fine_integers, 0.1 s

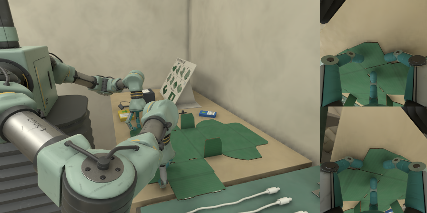R 421 -205 10, 1 25 -97, 2 97 25, 49, tips 0 -35 134, 27 16 133, -27 16 133. L 430 135 11, -1 -25 -97, 2 97 -25, 49, tips 0 35 134, 27 -16 132, -27 -16 132. Base. Camera 287 -734 441, 26 90 -34, 96 -28 -3
42150,-20495,1040,393,31138,3990,4944,0,-3520,13397,2725,1566,13264,-2727,1583,13265,42974,13508,1057,-351,-31101,3987,4928,0,3501,13384,2721,-1590,13241,-2706,-1593,13227,0,0,0

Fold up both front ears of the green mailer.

42140,-20171,2304,381,30900,5242,4592,0,-3038,13284,2748,1585,13239,-2751,1602,13239,42940,13224,2324,-356,-30958,5271,4701,0,2996,13230,2730,-1603,13238,-2732,-1600,13238,10,3,0
